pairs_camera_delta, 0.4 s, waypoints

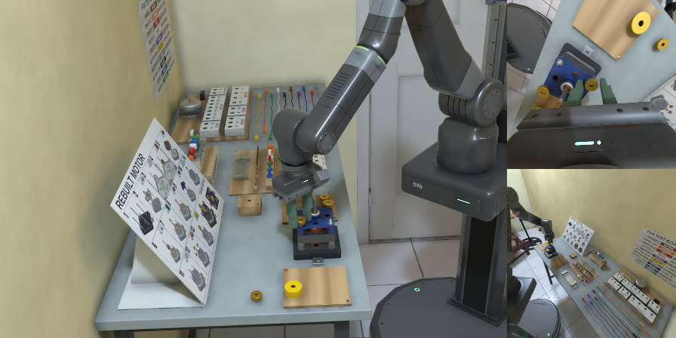R 105 112 1303, 9 88 47, -79 35 -51, 32. Base. Camera 826, -9 -88 -47

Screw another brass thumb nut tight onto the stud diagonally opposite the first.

position x=-1 y=+0 z=+0 rotation rx=-4.7 ry=-44.7 rz=-23.9 grip=-22 | base forward=+1 left=+0 turn_left=+0.0
